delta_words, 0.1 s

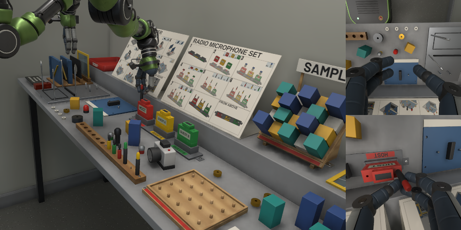R -92 363 1210, -16 97 20, -60 -26 75, 0, tips 0 -11 144, 12 11 147, -12 1 143. L -407 229 1260, 1 100 0, -52 0 86, 32, tips 0 25 145, 12 -24 147, -12 -24 147. Base. Camera 501, 3 36 93, 100 -8 0

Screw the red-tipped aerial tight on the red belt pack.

R right 2 near 5 tipnear 1 cw 37t500509496i500487495m500500500 L right 0 tipaway 0 close 1t500500500i500500500m500501500 B500500500
